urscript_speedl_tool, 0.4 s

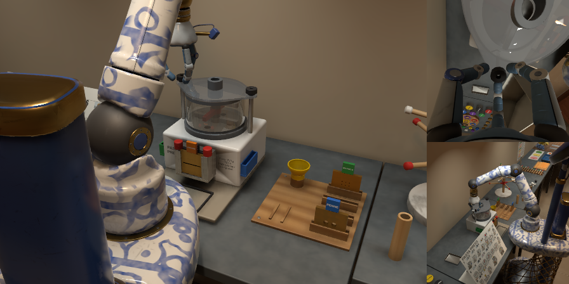R -91 391 1084, 0 100 0, -58 0 -81, 36, tips 0 -26 146, 22 13 146, -22 13 146. Base. Camera 654, -1 48 88, 100 2 0

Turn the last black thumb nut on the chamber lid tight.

speedl(in_tool([0.002, -0.001, 0.001, 0.00, 0.01, -1.07]), a=5)
rq_move(209)
set_thumb([0.000, 0.013, 0.000])
set_index([-0.012, -0.006, 0.000])
set_middle([-0.001, -0.001, 0.000])
set_base([0.000, 0.000, 0.000])
